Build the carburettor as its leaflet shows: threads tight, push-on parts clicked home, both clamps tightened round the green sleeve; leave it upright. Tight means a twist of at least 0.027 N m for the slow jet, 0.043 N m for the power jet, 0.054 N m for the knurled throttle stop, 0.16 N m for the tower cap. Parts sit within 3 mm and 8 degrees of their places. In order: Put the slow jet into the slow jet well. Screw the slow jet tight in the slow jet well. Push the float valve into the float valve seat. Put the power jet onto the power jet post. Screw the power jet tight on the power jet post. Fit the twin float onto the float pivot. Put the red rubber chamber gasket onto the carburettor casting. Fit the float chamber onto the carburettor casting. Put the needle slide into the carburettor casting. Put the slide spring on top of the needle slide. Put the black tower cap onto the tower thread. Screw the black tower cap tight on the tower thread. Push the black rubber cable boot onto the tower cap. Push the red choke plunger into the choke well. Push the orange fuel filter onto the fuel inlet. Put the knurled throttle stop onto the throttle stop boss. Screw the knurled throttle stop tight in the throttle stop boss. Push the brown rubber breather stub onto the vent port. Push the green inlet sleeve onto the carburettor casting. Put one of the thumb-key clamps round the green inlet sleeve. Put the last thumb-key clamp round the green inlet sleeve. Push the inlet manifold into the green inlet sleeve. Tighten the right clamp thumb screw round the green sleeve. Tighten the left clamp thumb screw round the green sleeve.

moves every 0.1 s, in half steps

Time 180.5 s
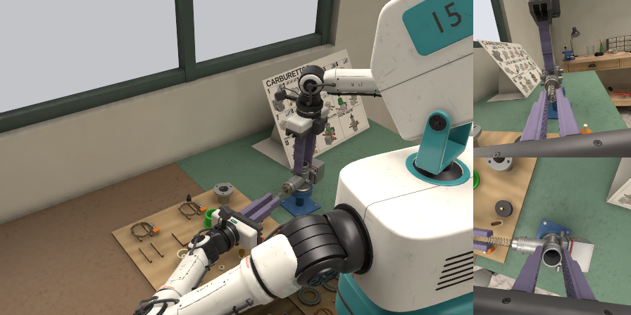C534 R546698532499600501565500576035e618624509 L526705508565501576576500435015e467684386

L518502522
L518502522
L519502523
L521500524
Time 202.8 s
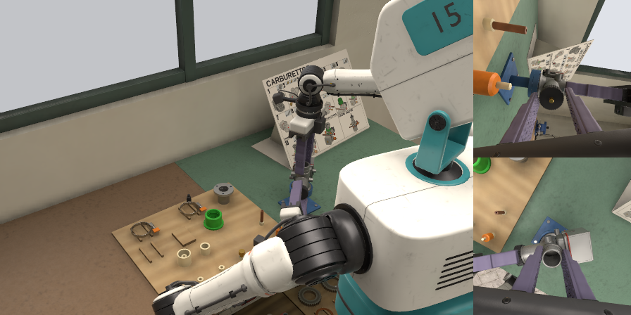C534 R546698532500600500550500587034e618624509 L544705516517499599462408506049e475693403

L501498499486500419500
L500500500491500439500e507510487
L500500500495500466500
hold
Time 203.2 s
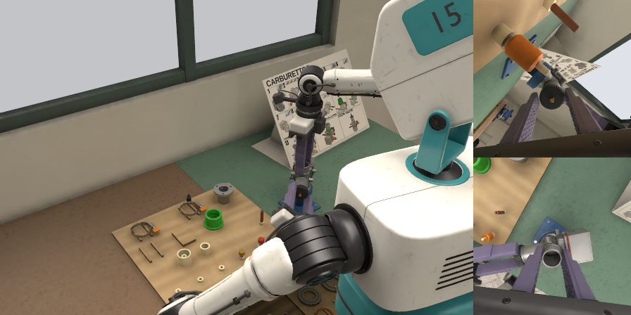C534 R546698532500600500550500587034e618624509 L544705516517499599425436512049e477696400

hold
L499500499500500500460
L499500499500500500460
L500500500499500501460
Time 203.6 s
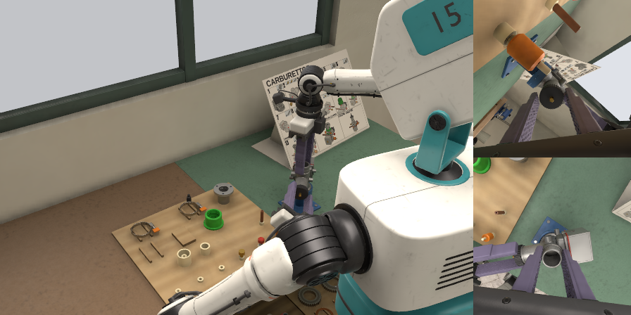C534 R546698532500600500550500587034e618624509 L544705516517499599424436512049e477695400

hold
hold
L500500500501500501490
L500500500501500504490
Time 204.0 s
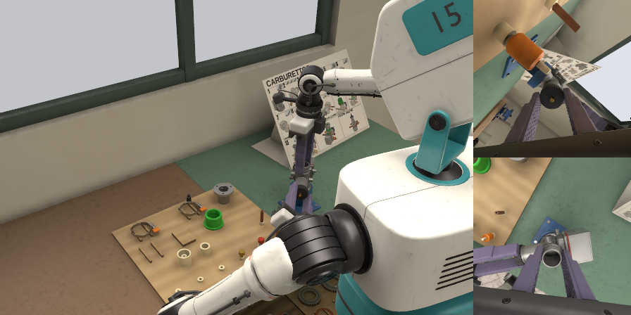C534 R546698532500600500550500587034e618624509 L544705516517500599425436513042e477695400

L500500500505500523490
L500500500510500548500
L500500500513500574500
L500498500517500592500
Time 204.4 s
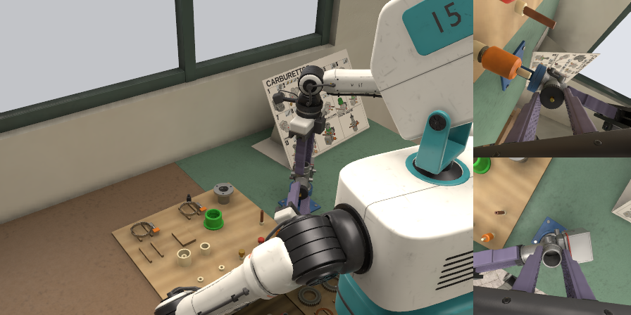C534 R546698532500600500550500587034e618624509 L544705516517500599451413508042e475694402

L500498500518500599500e485478525
L500498500519500601500
L500498500519500601500
L500498500519500601500e488480525
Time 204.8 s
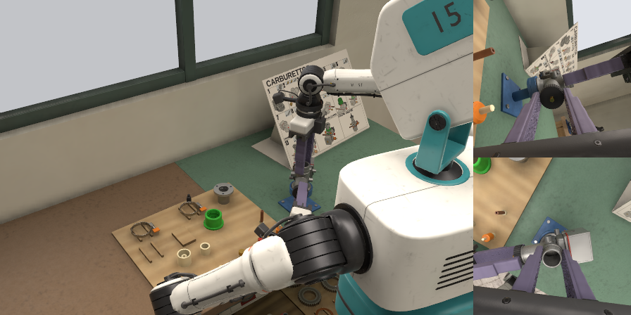C534 R546698532500600500550500587034e618624509 L544705516517500599526403496042e473689407

L500498500519500601500
L500496500521500599500
L500496500521500599500e492478524
L500496500519500601500
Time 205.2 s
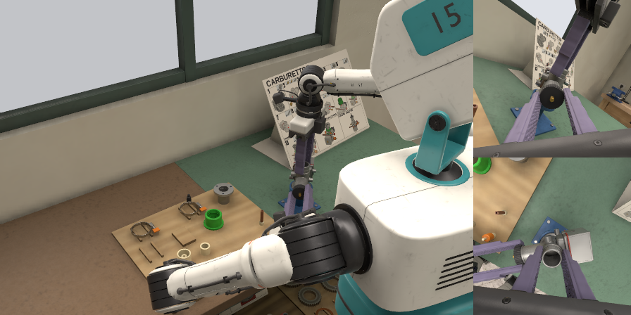C534 R546698532500600500550500587034e618624509 L544705516517500599585450485042e470684412

L500496500519500601500
L500498500519500601500
L501496501519500601500e497478528
L503496500519500601500
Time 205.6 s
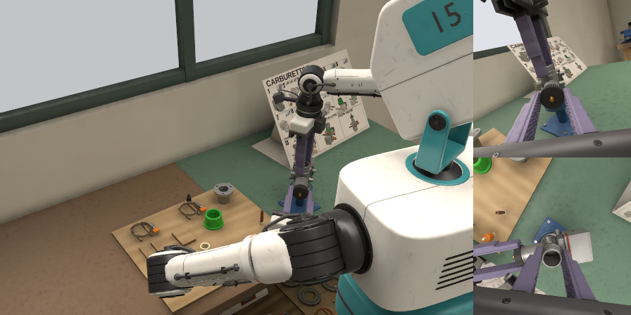C534 R546698532500600500550501587034e618624509 L544705516517500599597517483042e469680418

L503496500519500601500
L503496500519500601500e498478527
L503496500519500601500
L503498500518500599500
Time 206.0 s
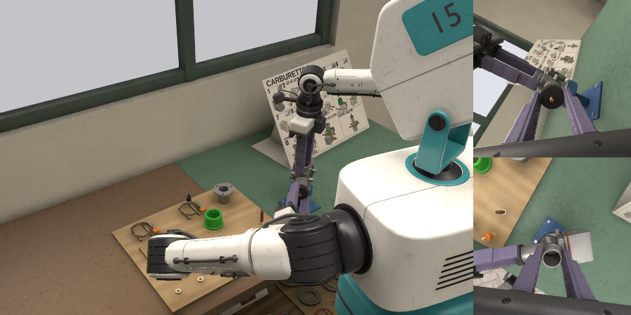C534 R546698532500600500549500587034e618624509 L543705516516500599549587492042e469675423

L503498500518502599500e502474528
L503498500519502598500
L503498500517500581500
L503498500513500560510
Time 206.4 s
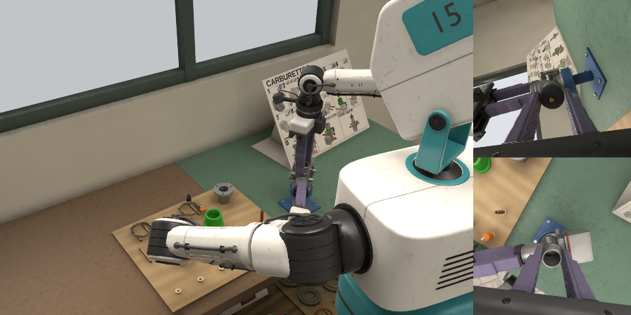C534 R546698532500600500549500587034e618624509 L543705516517500599481598503042e469670429

L503498500506500533507
hold
hold
hold
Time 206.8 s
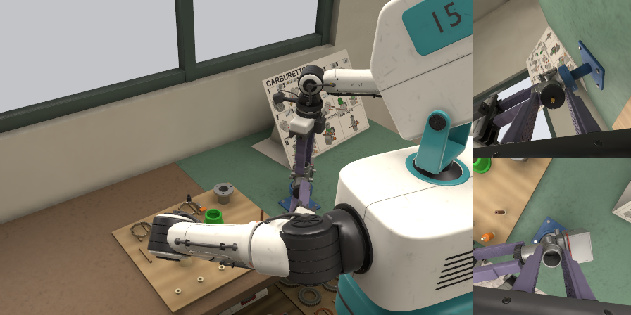C534 R546698532500600500549500587034e618624509 L544705516517500599466594506048e470669430

hold
hold
hold
L501500499496502476500
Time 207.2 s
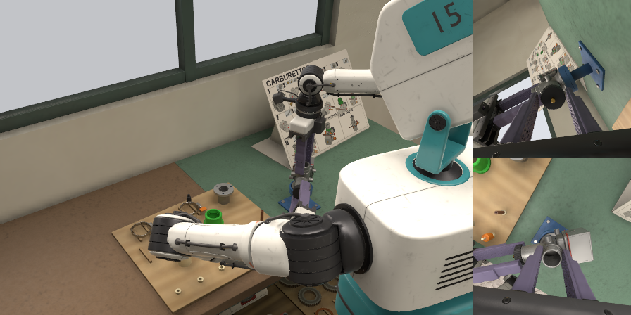C534 R546698532500600500550500587034e618624509 L544705516517499599467594506049e470669430

L500500500491502450500e497508489
L499500499487500426500
L499500499485500409500
L499500499484500402500e498522474
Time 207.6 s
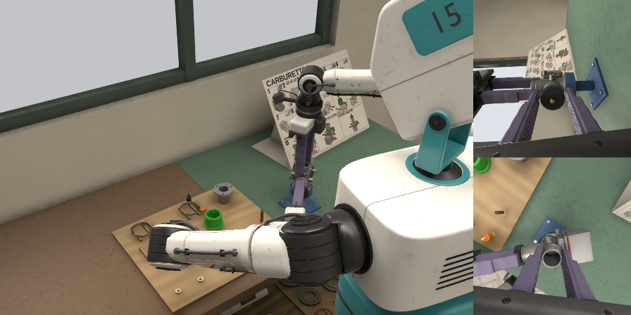C534 R546698532500600500550500587034e618624509 L544705516517499599519598497049e469673425

L500500500482500401500
L501500499482500398500
L501500499482502398500
L500498500484502399500e500518477
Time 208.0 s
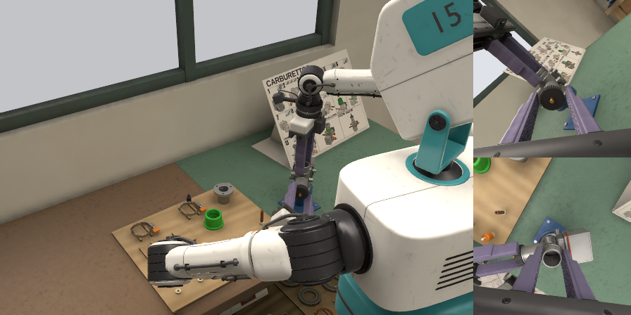C534 R546698532500600500550500587034e618624509 L544705516517500599582555486049e469678420

L500500500484500399500
L500500500482500401500
L499500499482500401500e503518477
L500498497484500399500
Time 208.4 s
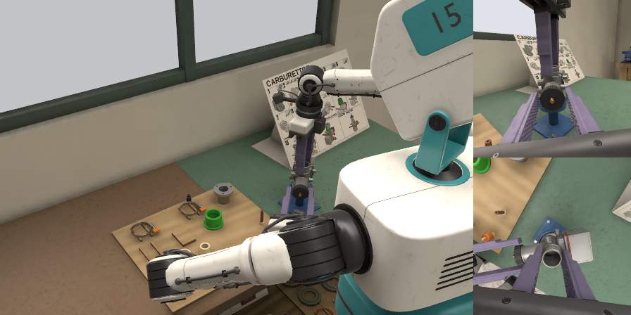C534 R546698532500600500550500587034e618624509 L544705516517500599597481483049e470683415

L501500499484500399500
L500500500484500399500
L500500500484500399500e506518480
L501500499482502401500
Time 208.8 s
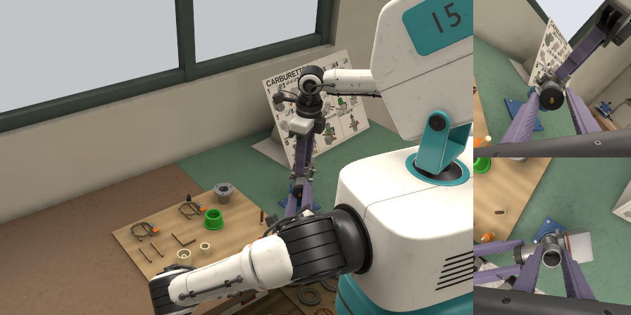C534 R546698532500600500550500587034e618624509 L544705516517499599555417490049e472688409

L501500499482502401500
L499500499482500398500
L500498500482500398500e513520479
L500498500482500401500
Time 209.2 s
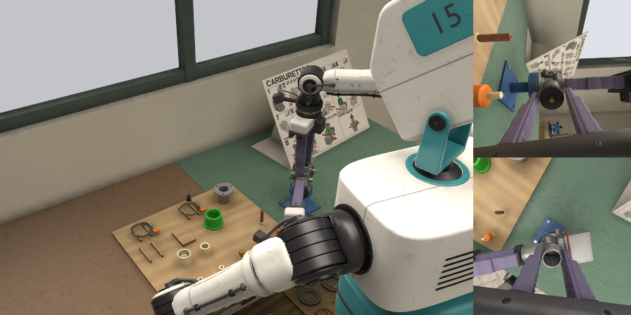C534 R546698532500600500550500587034e618624509 L544705516517499599480402503049e474692404

L500500500482500403500
L501500499486500419500e513516482
L501500499490500440500
L500500500494500467500
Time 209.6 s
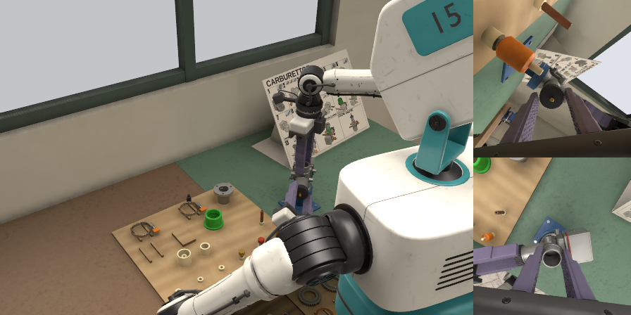C534 R546698532500600500550500587034e618624509 L544705516517499599428432512049e477696400

hold
L500498500501500499500
L500500500501500501460
L500500500500500500460
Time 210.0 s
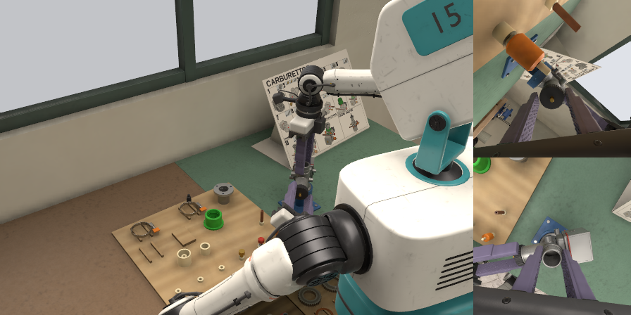C534 R546698532500600500550500587034e618624509 L544705516517499599424436513049e477696400

L500500500500500500460
hold
L499500499500500500460
hold
L500500500501500504500
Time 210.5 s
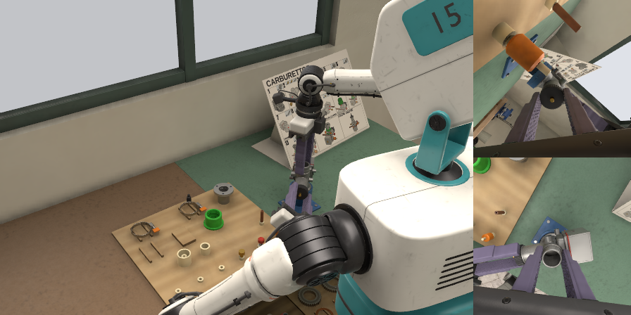C534 R546698532500600500550500587034e618624509 L544705516517499599424436513041e477696400

L500500500504500524500
L500500500508500548500
L500500500513500574500
L500500500517500592500e485478525
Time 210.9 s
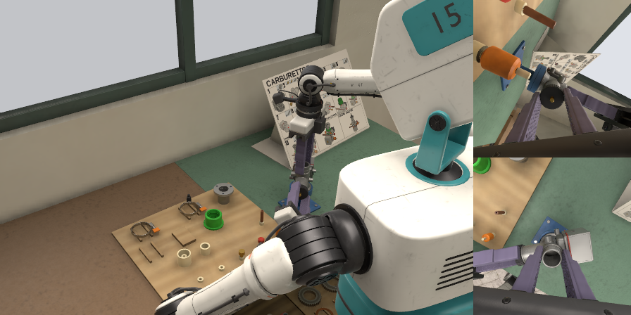C534 R546698532500600500550500587034e618624509 L544705516517500598451413508041e476694402

L500498500518498599500
L500498500519498601500
L500498500519500601500e487478527
L500498500519500601500
